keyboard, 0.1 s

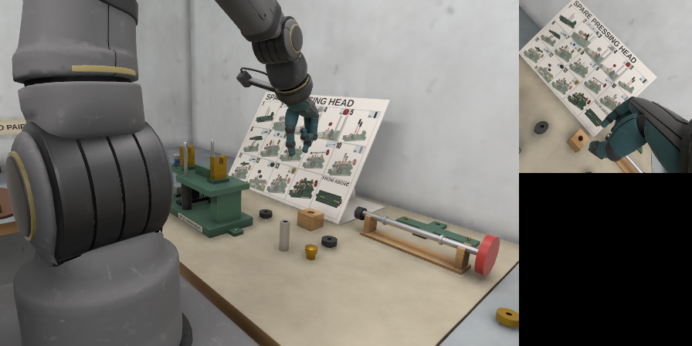R 80 124 666, -5 100 7, 70 -1 72, 16, tips 13 19 104, 13 60 105, 5 36 62. Base. Camera 1117, 1 25 97, 100 -3 0

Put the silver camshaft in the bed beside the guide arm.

> d22 f3 s13 e1 z3
